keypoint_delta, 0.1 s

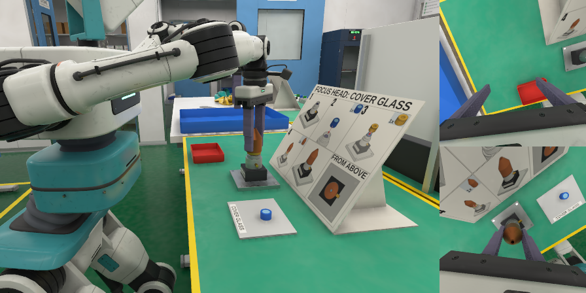R 94 226 758, 1 100 0, -59 1 -81, 46. L 62 152 1076, 0 100 0, 0 0 -100, 128. Base. Camera 1139, 0 29 96, 100 1 0

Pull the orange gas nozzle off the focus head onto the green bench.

R500480500491500489508499512 L500501500
